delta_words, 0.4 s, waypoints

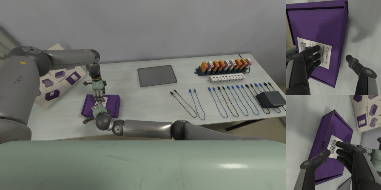R -286 687 277, -45 72 54, -33 -69 65, 15, tips 0 -17 145, 23 16 146, 0 15 147, -23 15 147. L -300 719 406, -1 95 -31, 2 31 95, 69, tips 0 44 145, 23 -43 147, 0 -43 147, -23 -43 147. Base. Head 0 60. Camera 802, 0 87 50, 100 0 0

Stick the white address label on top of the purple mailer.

R right 2 near 8 tipaway 2t500500499i500499500m500500500r500501500 L down 13 near 1 tipaway 2 close 15t500500500i500508500m500506501r500508500 B500500500 E501499
